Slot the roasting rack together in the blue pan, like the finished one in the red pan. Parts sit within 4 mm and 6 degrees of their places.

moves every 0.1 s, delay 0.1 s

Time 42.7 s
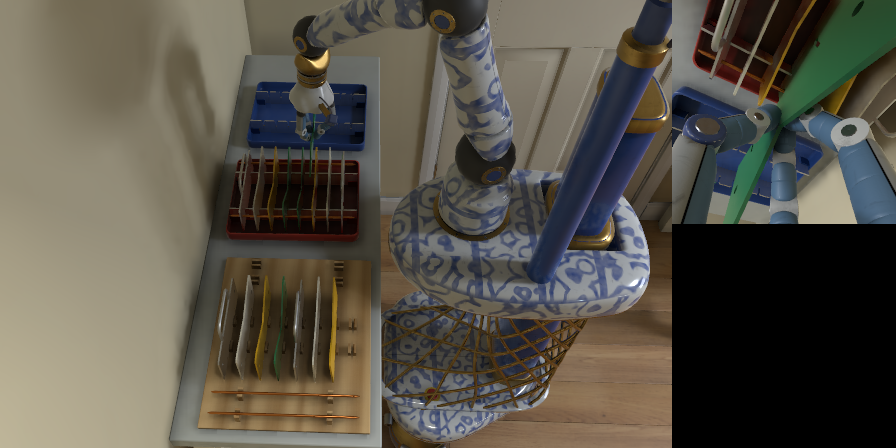C553 R482742496495600498400495506000t500490646i505503646m495503645e540637455

R488501557
R488501557
R489501557
R489504557
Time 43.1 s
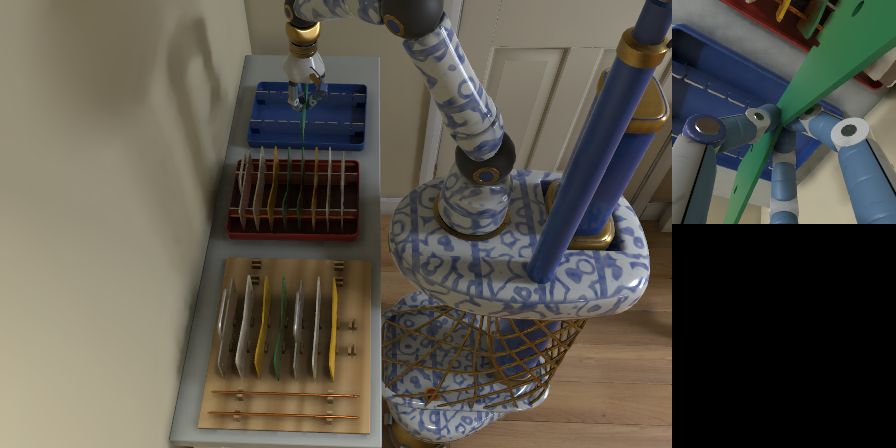C553 R478742520495600499400495506000t500490646i505503646m495503645e525644464

R490508556
R492516551e477530533
R495522543
R498523531
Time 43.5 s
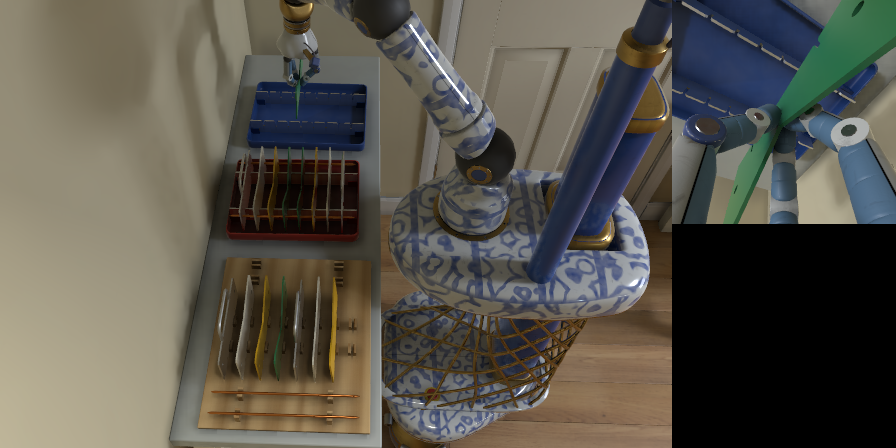C553 R474745543495600499400495506000t500490646i505503646m495503645e515656478

R499519520
R500511509
hold
R500500500500500500500
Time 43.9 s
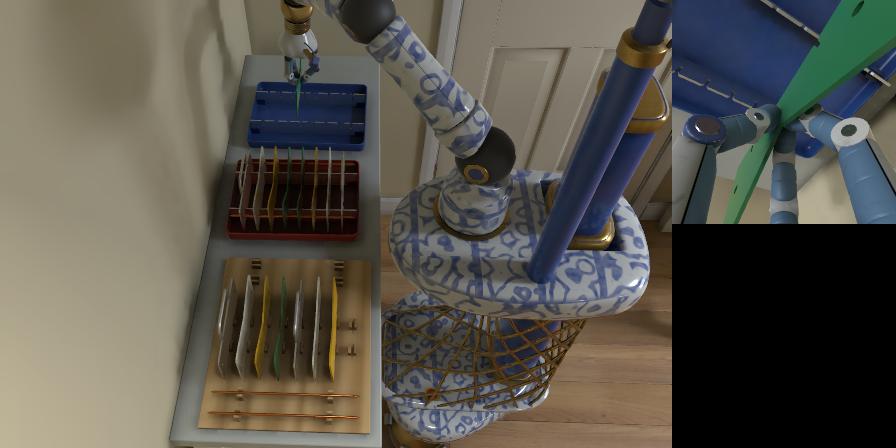C553 R473753553494600499400494506000t500490646i505503646m495503645e511663486

R500499500
hold
R500501499500501500500
R501508499499501497500
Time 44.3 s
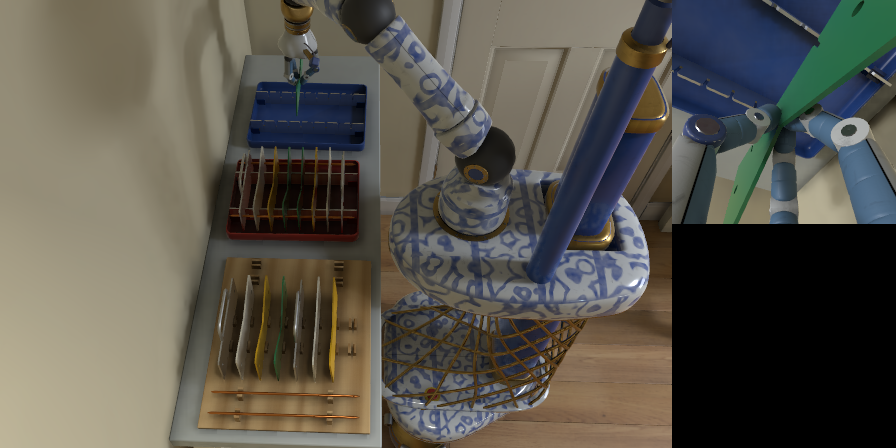C553 R473753553494600499400494506000t500490646i505503646m495503645e511663486

R501517499498501494500
R501525499498501495500
R501529499
R501526500
